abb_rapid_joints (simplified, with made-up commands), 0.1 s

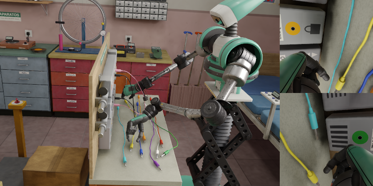R joints 38 42 -65 87 -4 -67 36, 540 -313 860, 12 -67 -73, 98 18 -1, 16, tips 15 25 124, 15 69 125, 7 43 74, -10 40 66, -21 39 60. L joints 31 34 -61 92 -13 -80 36, 504 242 862, 9 68 -73, -99 13 0, 16, tips 15 -25 124, 15 -68 126, 6 -44 74, -10 -40 66, -22 -39 60. Torso joints 376. Base. Camera 561 1454 1590, -6 -93 -36, -100 4 6
T_ROB_R: MoveAbsJ [37.7,42.5,-64.8,87.0,-4.0,-67.0,35.5], v10, fine, tool0;
T_ROB_R: g_MoveTo 16.2;
T_ROB_R: Set_thumb [15.2,25.0,124.0];
T_ROB_R: Set_index [15.3,69.0,125.2];
T_ROB_R: Set_middle [6.6,43.4,73.8];
T_ROB_R: Set_ring [-9.9,40.3,66.3];
T_ROB_R: Set_little [-21.3,38.8,59.6];
T_ROB_L: MoveAbsJ [31.2,33.6,-60.7,91.9,-12.8,-80.1,36.0], v10, fine, tool0;
T_ROB_L: g_MoveTo 15.9;
T_ROB_L: Set_thumb [15.2,-25.0,124.3];
T_ROB_L: Set_index [15.2,-68.3,125.7];
T_ROB_L: Set_middle [6.2,-43.6,74.0];
T_ROB_L: Set_ring [-10.1,-40.1,66.2];
T_ROB_L: Set_little [-21.5,-38.9,59.6];
Set_torso [375.6];
Set_base [0.0,0.0,0.0];

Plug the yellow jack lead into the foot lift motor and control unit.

T_ROB_R: MoveAbsJ [37.6,42.5,-65.0,86.6,-4.1,-66.0,35.4], v20, fine, tool0;
T_ROB_R: g_MoveTo 15.7;
T_ROB_R: Set_thumb [15.0,25.1,123.9];
T_ROB_R: Set_index [15.1,69.2,125.4];
T_ROB_R: Set_middle [6.6,43.5,73.9];
T_ROB_R: Set_ring [-10.0,40.2,65.6];
T_ROB_R: Set_little [-20.6,39.0,59.1];
T_ROB_L: MoveAbsJ [31.2,33.3,-60.8,91.2,-12.9,-79.7,36.2], v30, fine, tool0;
T_ROB_L: g_MoveTo 16.0;
T_ROB_L: Set_thumb [15.8,-25.0,124.4];
T_ROB_L: Set_index [15.0,-67.9,125.6];
T_ROB_L: Set_middle [6.2,-43.7,74.3];
T_ROB_L: Set_ring [-10.1,-40.2,66.4];
T_ROB_L: Set_little [-21.3,-38.9,59.6];
